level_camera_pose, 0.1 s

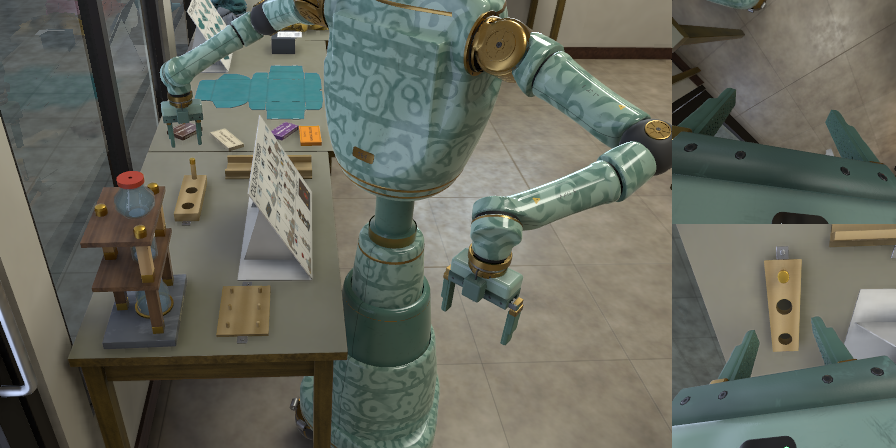R -415 868 1628, 1 100 -1, 97 -1 25, 65. L 266 762 795, 0 100 0, 74 0 -67, 110. Base. Camera 1051, 2 58 82, 100 -3 0
R396717657501600499597499525065 L567690449500600500574500433110 B500500500

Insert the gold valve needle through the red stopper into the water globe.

R396725666501600500596499530065 L566690449
